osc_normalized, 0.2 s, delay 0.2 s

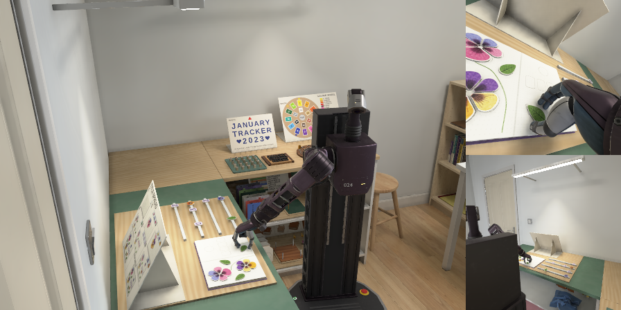R 253 -487 833, 5 -4 -100, -38 -93 2, 31, tips 13 16 105, 20 60 105, 5 60 105, -8 34 53, -18 33 48. Base. Camera 1665 -636 1819, -92 8 -39, 9 100 -3

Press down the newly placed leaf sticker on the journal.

[0.038, 0.066, 0.017, 0.098, -0.038, 0.001, 0.24, -0.001, 0.009, 0.000, 0.000, 0.000, 0.000, 0.000, 0.007, -0.001, 0.000, -0.001, 0.010, -0.001, 0.000, 0.007, 0.000, 0.000, 0.000]
